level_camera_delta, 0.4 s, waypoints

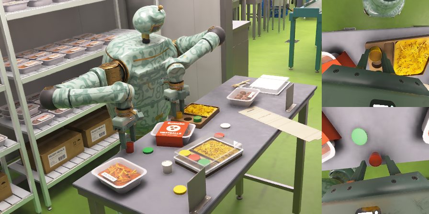R -185 676 1291, 0 100 0, -50 0 -86, 55. L 22 673 1535, 0 100 1, 79 0 61, 35. Base. Camera 721, -3 38 92, 100 9 0

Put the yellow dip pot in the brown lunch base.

R500509500500500500500 L499507500500500500497
